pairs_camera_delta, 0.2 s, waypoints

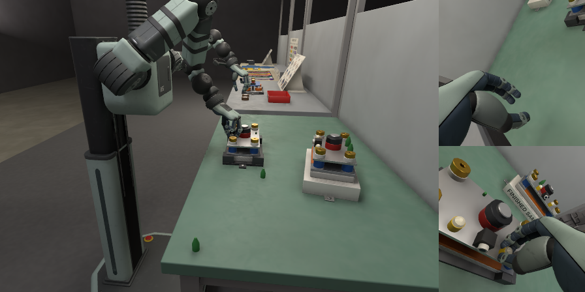R 43 -37 952, 4 94 34, 91 10 -40, 5, tips 13 30 104, 20 47 104, 5 50 105, -8 36 47. L 100 -273 1316, 0 93 37, -90 -16 41, 24, tips 13 -21 104, 20 -57 106, 5 -58 105, -8 -34 55. Base. Camera 1248, 1 -93 -37

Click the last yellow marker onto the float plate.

R: position x=-2 y=+2 z=+1 rotation rx=+0.1 ry=-0.2 rz=+0.4 grip=-5 thumb thumb_x=+1 thumb_y=+17 thumb_z=-7 index index_x=-2 index_y=-5 index_z=-2 middle middle_x=+0 middle_y=-12 middle_z=-6 ring ring_x=+0 ring_y=-1 ring_z=+1 | L: position x=+1 y=+0 z=+0 rotation rx=+0.1 ry=+0.0 rz=+0.0 grip=+1 thumb thumb_x=+0 thumb_y=+0 thumb_z=+0 middle middle_x=+0 middle_y=+0 middle_z=+0 ring ring_x=+0 ring_y=+0 ring_z=+0 | base forward=+0 left=+0 turn_left=+0.0
